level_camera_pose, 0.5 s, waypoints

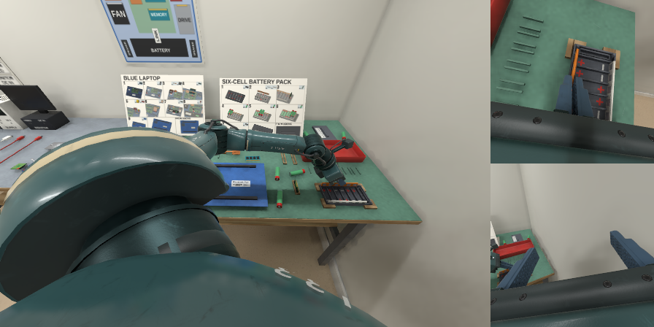R 479 54 -53, 53 11 84, 83 -28 -49, 110. L 348 447 398, 69 73 -1, -2 1 -100, 4. Base. Head 53 42. Camera 489, 0 67 74, 100 0 0
R620514237553511584583472451110 L587612349569573499498501400004 B500500500 E500500

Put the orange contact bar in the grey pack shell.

L587614350569573499498501400000 E499500
